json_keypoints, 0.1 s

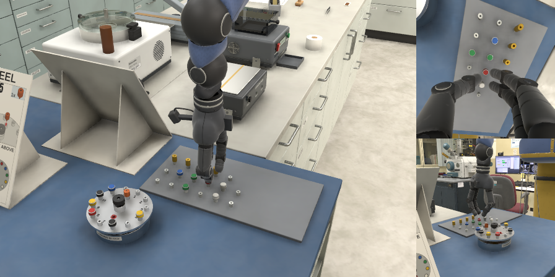R 736 -81 61, 0 -9 -100, 8 -99 9, 15, tips 0 -19 176, 15 18 178, -15 18 178. Base. Camera 490 667 659, 27 -79 -55, -95 -32 0
{"arm": {"points": [735.9, -69.6, 180.4, 734.8, -63.4, 59.3, 737.7, -98.1, 62.5], "thumb": [0.0, -19.4, 176.4], "index": [15.2, 18.2, 178.4], "middle": [-15.2, 18.1, 178.0]}, "base": [0.0, 0.0, 0.000]}

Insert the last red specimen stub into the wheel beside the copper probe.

{"arm": {"points": [735.7, -69.8, 176.1, 734.6, -63.9, 55.0, 737.4, -98.2, 58.2], "thumb": [0.0, -19.1, 176.3], "index": [15.2, 18.1, 178.5], "middle": [-15.2, 17.5, 178.1]}}
